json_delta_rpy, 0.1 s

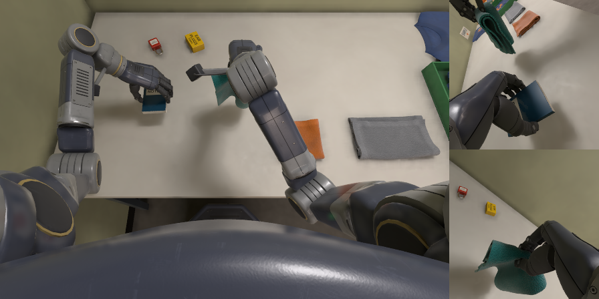R 496 -30 207, 24 0 -97, 97 0 24, 5, tips 15 30 126, 23 49 125, 5 50 126, -13 47 121, -28 49 110. L 492 224 87, 0 0 -100, -4 100 0, 69, tips 16 -6 124, 21 -89 126, 4 -89 125, -12 -89 121, -28 -85 109. Base. Head 0 69. Camera 90 1 683, 36 0 -93, 0 -100 0

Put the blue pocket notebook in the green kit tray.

{"right": {"grip": 0.00}, "left": {"position": {"x": -3.6, "y": -0.1, "z": 9.5}, "rotation": {"roll": 0.0, "pitch": 0.0, "yaw": -0.4}, "grip": 0.56, "thumb": {"thumb_x": -1.5, "thumb_y": -0.5, "thumb_z": 0.0}}}
